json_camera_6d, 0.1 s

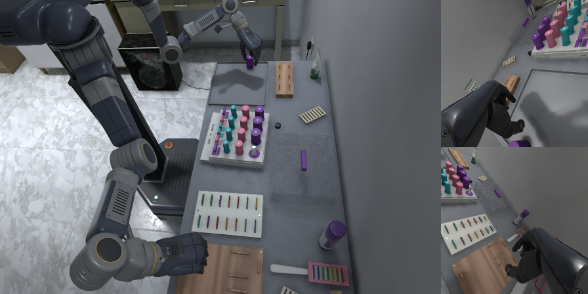R -66 248 613, 12 56 82, 94 -32 8, 17, tips 15 24 124, 15 69 126, 6 44 74, -10 40 66, -21 39 60. L 132 -380 1183, 13 56 82, -70 -54 47, 26, tips 15 -19 124, 15 -75 125, 6 -43 74, -10 -40 66, -22 -39 60. Base. Camera 881, -12 -56 -82
{"right": {"position": [-0.066, 0.248, 0.613], "rotation": [-0.311, -0.766, 0.562, 0.943, -0.323, 0.082], "gripper": 0.017, "thumb": [0.015, 0.024, 0.124], "index": [0.015, 0.069, 0.126], "middle": [0.006, 0.044, 0.074], "ring": [-0.010, 0.040, 0.066], "little": [-0.021, 0.039, 0.060]}, "left": {"position": [0.132, -0.380, 1.183], "rotation": [-0.706, 0.632, -0.321, -0.697, -0.539, 0.473], "gripper": 0.026, "thumb": [0.015, -0.019, 0.124], "index": [0.015, -0.075, 0.125], "middle": [0.006, -0.043, 0.074], "ring": [-0.010, -0.040, 0.066], "little": [-0.022, -0.039, 0.060]}, "base": [0.000, 0.000, 0.000]}

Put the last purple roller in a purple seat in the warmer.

{"right": {"position": [-0.066, 0.248, 0.613], "rotation": [-0.311, -0.766, 0.562, 0.943, -0.323, 0.082], "gripper": 0.017, "thumb": [0.015, 0.024, 0.124], "index": [0.015, 0.069, 0.126], "middle": [0.006, 0.044, 0.073], "ring": [-0.010, 0.040, 0.066], "little": [-0.021, 0.039, 0.060]}, "left": {"position": [0.133, -0.419, 1.216], "rotation": [-0.706, 0.632, -0.320, -0.698, -0.541, 0.470], "gripper": 0.026, "thumb": [0.015, -0.019, 0.124], "index": [0.015, -0.074, 0.125], "middle": [0.006, -0.044, 0.074], "ring": [-0.010, -0.040, 0.066], "little": [-0.021, -0.039, 0.060]}, "base": [0.000, 0.000, 0.000]}
